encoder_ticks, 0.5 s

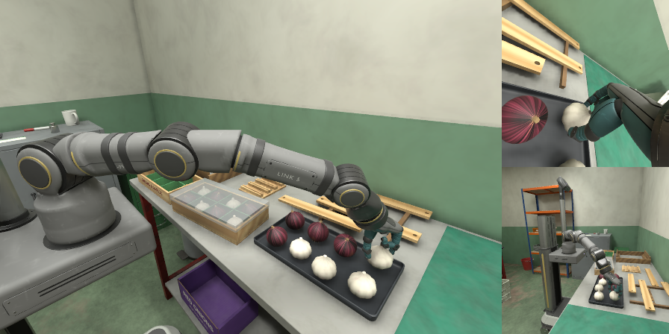R joints 53 77 11 33 3 35 -22, 524 -480 815, 1 -1 -100, 83 -55 1, 29, tips 13 11 104, 12 67 105, 5 37 58. Torso joints 522. Base. Camera 43 -596 1204, 62 69 -38, 73 -68 -4
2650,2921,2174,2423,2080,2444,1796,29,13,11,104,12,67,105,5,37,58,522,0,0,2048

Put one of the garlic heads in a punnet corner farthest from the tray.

2533,2756,2100,2593,2052,2440,1962,14,14,25,103,14,53,103,5,37,54,522,0,0,2048
